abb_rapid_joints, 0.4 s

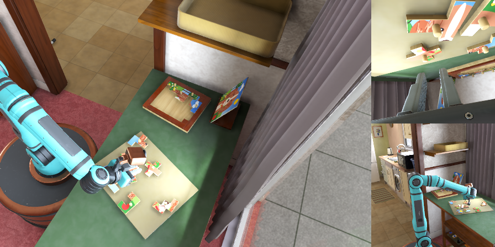R joints 31 -6 122 56 65 -104, 599 -127 91, 51 57 -65, -74 67 1, 22. Camera 783 -594 1239, 0 54 -84, 99 13 8
MoveAbsJ [30.9,-6.3,122.3,55.5,65.5,-103.7], vmax, fine, tool0;
g_MoveTo 21.6;

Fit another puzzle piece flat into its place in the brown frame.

MoveAbsJ [41.5,-2.4,120.3,55.4,65.2,-106.5], vmax, fine, tool0;
